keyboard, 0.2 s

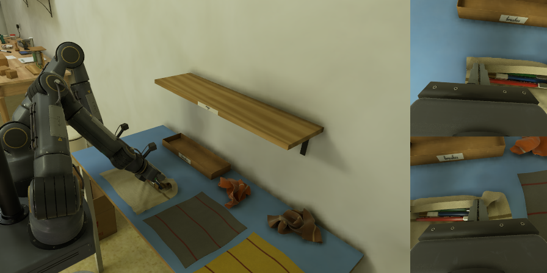R -135 736 991, 53 70 48, 67 1 -75, 2. L -265 745 1141, 54 71 46, 66 -1 -75, 3. Base. Camera 784, 3 48 88, 100 -6 0

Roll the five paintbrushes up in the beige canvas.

R> a2 r3 s2 x2 L> a1 r4 s1 z3
